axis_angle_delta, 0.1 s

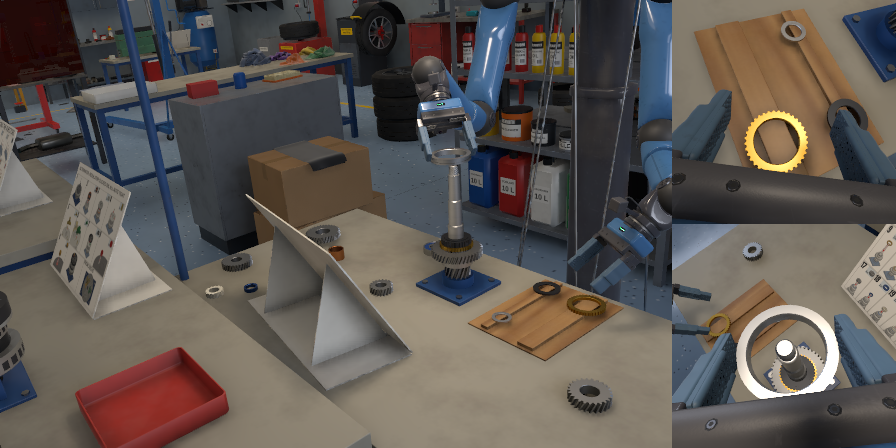R 636 -8 326, 49 59 -65, 77 -64 0, 87. L 593 283 90, 59 -50 -64, -64 -77 1, 90. Base. Camera 1689 749 695, -63 -68 -37, -70 70 -11

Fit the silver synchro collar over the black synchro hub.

right position: 0.3 1.0 -0.1; rotation: 0.50 -0.84 -0.21 0.2; gripper: 7.5
left position: 0.0 0.0 0.0
base: 0.0 0.0 0.0
